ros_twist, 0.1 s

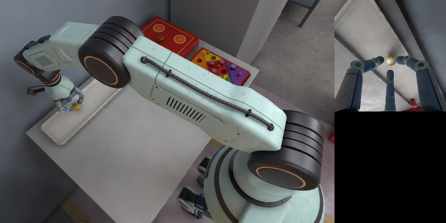R 638 146 834, 0 0 -100, 41 -91 0, 33, tips 0 -25 147, 21 12 147, -21 12 147. Base. Camera 84 231 1514, 30 -37 -88, -79 -61 -1

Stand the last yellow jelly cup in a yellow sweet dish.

twist: {linear: {x: 0.004, y: -0.001, z: -0.031}, angular: {x: 0.00, y: 0.00, z: 0.00}}
gripper: {position: 0.034}
thumb: {thumb_x: 0.000, thumb_y: 0.000, thumb_z: 0.000}
index: {index_x: 0.000, index_y: 0.000, index_z: 0.000}
middle: {middle_x: 0.000, middle_y: 0.000, middle_z: 0.000}
cmd_vel: {linear: {x: 0.000, y: 0.000}, angular: {z: 0.00}}
